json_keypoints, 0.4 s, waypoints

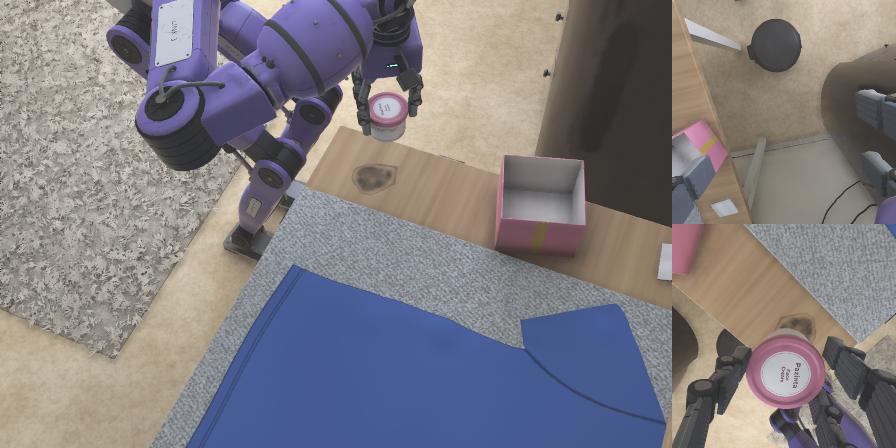R 455 -245 182, -1 1 -100, -85 -52 0, 66. L 614 53 326, 0 0 -100, 0 100 0, 128. Camera 796 -1045 1141, -28 49 -83, 91 42 -6
{"right": {"points": [456.6, -245.6, 301.9, 492.2, -222.4, 181.8, 418.8, -267.0, 182.1]}, "left": {"points": [614.4, 52.9, 446.2, 614.3, 127.1, 326.4, 614.3, -20.9, 326.1]}}

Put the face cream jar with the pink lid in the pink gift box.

{"right": {"points": [599.4, -243.5, 303.6, 632.6, -231.8, 183.7, 567.0, -256.0, 183.5]}, "left": {"points": [613.5, 53.7, 447.4, 613.5, 127.8, 327.4, 613.5, -20.2, 327.4]}}
